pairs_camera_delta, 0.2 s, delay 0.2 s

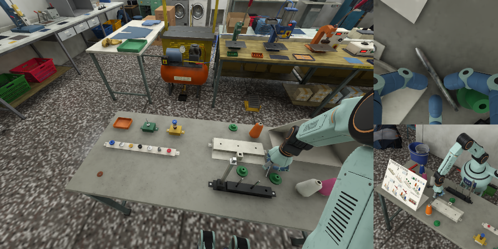R 425 212 703, 0 65 76, -9 76 -65, 24, tips 0 -20 133, 17 10 133, -17 10 132. Base. Camera 1483, 0 -65 -76

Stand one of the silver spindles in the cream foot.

position x=+0 y=+6 z=+8 rotation rx=+0.1 ry=+0.0 rz=-0.1 grip=-1 thumb thumb_x=+0 thumb_y=+0 thumb_z=+0 index index_x=+0 index_y=+0 index_z=+0 middle middle_x=+0 middle_y=+0 middle_z=+0 | base forward=+0 left=+0 turn_left=+0.0
